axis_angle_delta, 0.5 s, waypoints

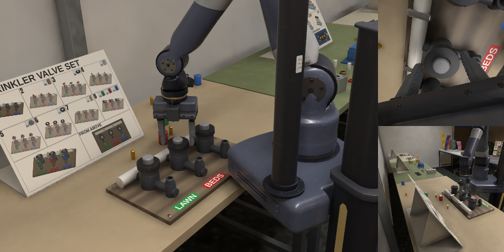R 268 261 94, 1 0 -100, -55 -84 -1, 67. Base. Camera -694 640 646, 82 -36 -44, -42 -91 -5

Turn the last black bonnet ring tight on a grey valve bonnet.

position: 0.0 0.0 -0.1; rotation: -0.97 0.24 0.00 0.1; gripper: 5.0
base: 0.0 0.0 0.0
